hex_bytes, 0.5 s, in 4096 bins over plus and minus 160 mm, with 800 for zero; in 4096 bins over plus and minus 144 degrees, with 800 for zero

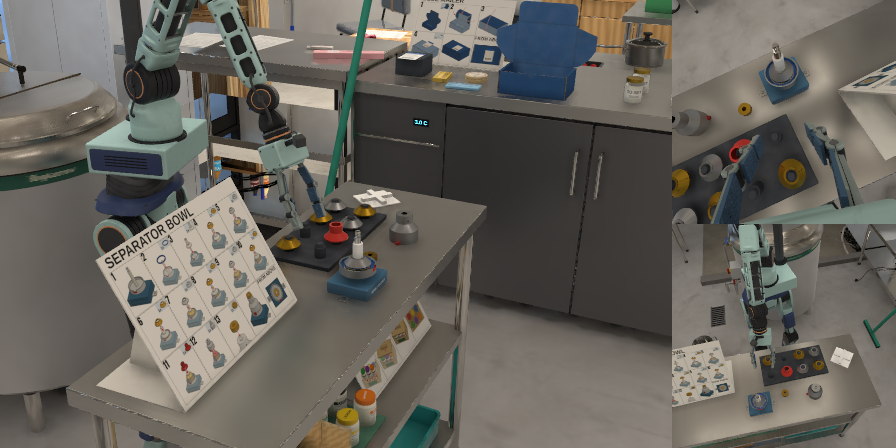R -69 739 1686, 34 90 -26, -60 0 -80, 72. Base. Camera 864, 0 41 91, 100 0 0

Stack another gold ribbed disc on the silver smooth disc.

41C76F86F8058097F9799800800800
